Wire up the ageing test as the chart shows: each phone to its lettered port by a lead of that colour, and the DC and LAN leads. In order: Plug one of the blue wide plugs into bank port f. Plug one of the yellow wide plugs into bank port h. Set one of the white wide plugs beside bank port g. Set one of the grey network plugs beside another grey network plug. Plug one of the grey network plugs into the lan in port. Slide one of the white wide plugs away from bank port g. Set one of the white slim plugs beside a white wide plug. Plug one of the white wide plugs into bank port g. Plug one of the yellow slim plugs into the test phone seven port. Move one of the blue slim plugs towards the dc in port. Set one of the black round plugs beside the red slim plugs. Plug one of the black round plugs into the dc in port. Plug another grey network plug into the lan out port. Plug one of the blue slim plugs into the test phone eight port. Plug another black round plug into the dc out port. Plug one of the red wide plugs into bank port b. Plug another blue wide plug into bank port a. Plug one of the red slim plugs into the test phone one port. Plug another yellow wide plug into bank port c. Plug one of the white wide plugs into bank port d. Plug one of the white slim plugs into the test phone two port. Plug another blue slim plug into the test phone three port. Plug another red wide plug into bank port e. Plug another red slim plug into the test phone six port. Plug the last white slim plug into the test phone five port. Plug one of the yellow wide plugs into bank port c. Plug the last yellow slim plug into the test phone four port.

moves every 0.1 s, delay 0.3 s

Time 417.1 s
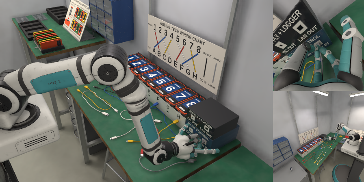C535 R569702440581530550474595484002t500493643i589471645m508505643r492506643l411471645e482588411

R504498502499500501500
R502499501499500502500
R500499501
R499499500499500501500
hold
Rt500501499m497499499
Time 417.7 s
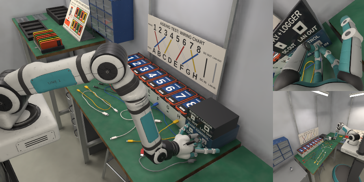C535 R569702440580533550472594483002t500493643i589471645m507506644r491506644l411471645e482586411

hold
R499499499
hold
hold
R499499500
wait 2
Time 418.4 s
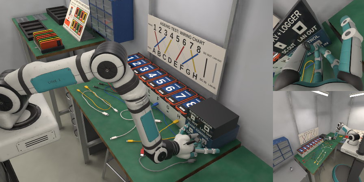C535 R569702439580534549471594482002t500493643i589471645m507505644r491506644l411471645e481586410

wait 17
Rt500499501m498501500r503501500
R499498499499500501500i501500500l499500500
R498498499499500502500t500501500m497500499r504500499
R498498499499500502500t500502499
R498498499498500502500t500500499i506498497m498500499r504500499l494498497
R497498499498500503500t500496502i513495492m500504501r502503501l484495490
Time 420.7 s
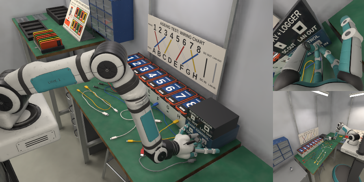C535 R569702439580535549470594482003t500492644i589471645m507506645r491506645l410471645e481585410

R497497499498500503500t500491503i516495490m503507502r499506502l484494489
R498497499498500503500t500493503i517494487r499506502l487496491
R497497499498499504500t500493501i510497491m504508502r497508501l490497491
R495494498496499506500t500498500i506498494m501503501r499506501
R492489495493500511500t500496500i503499497m502504500r497508500
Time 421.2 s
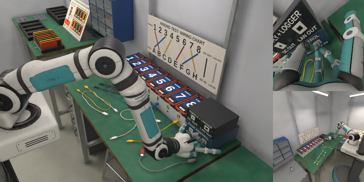C535 R568701439578540548466592479007t500489645i601467638m507508645r491508646l397467638e480582411

R489485494492500514500t500498500m501501500r499503500l498499498
R489486494492500512500t500495500m503503500r498502500
R492490495494500509500
R496495498497500505500
R499497499499500502500
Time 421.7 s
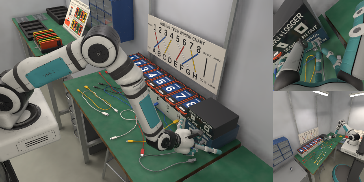C535 R566698438572553545455585472022t500482646i612464629m510515646r489517647l388464629e475572411

hold
hold
hold
hold
hold
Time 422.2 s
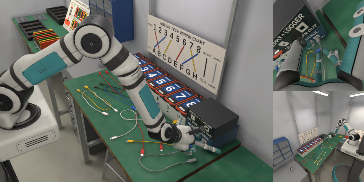C535 R563695436565564541445577466028t500478646i613463629m513518647r487518647l387463629e472566412

R499499501
hold
R499499501
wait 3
B500506500
B500517500
B500529500
B500539500
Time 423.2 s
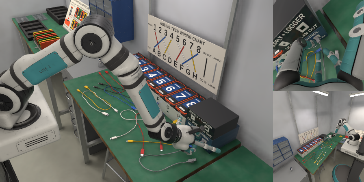C535 R563695436565564541445577466028t500478646i613463629m513518647r487518647l387463629e472566412

B499549499
B499556499
B499562499
B499565500
B499566500
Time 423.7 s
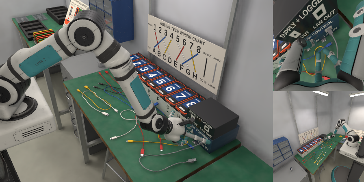C535 R554696450565564541445577466028t500478646i613463629m513518647r487518647l387463629e463566427

B499564499
B500560499
B500554499
B499547500
B499538500
